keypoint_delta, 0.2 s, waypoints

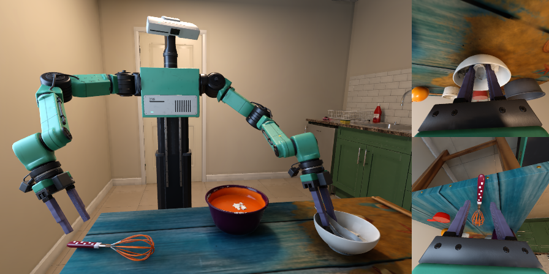R -348 326 516, 48 87 -11, 22 0 97, 47. L 357 339 554, 21 89 -40, 88 0 47, 24. Camera 398, 0 17 99, 100 0 0

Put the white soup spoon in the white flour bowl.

L500500500511500505490500494
